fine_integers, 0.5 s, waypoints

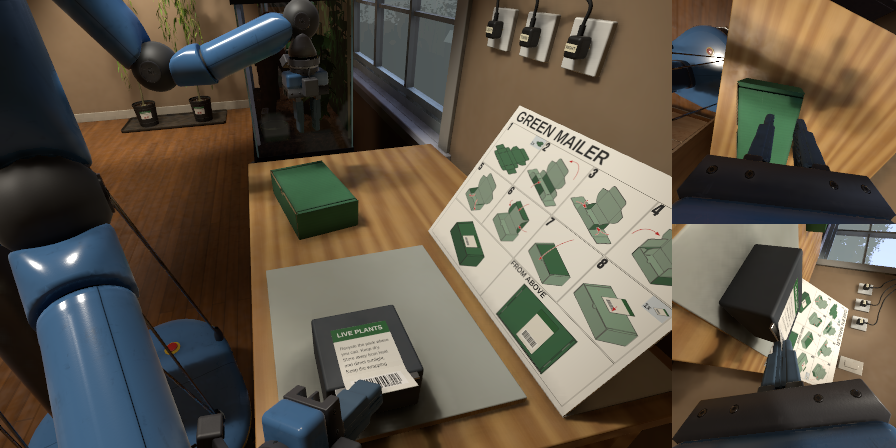R 310 -592 864, 87 37 -33, 15 45 88, 0. L 551 16 938, 0 0 -100, 99 -14 0, 28. Base. Camera 180 -774 1239, 40 72 -56, 86 -50 -3
31019,-59154,86434,8144,18988,10511,35,55063,1596,93775,-23722,-20510,3,2839,0,0,0

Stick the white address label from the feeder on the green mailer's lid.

31723,-58740,93048,8170,18836,10280,3,55069,1583,93772,-23721,-20508,6,2839,-4,3,0
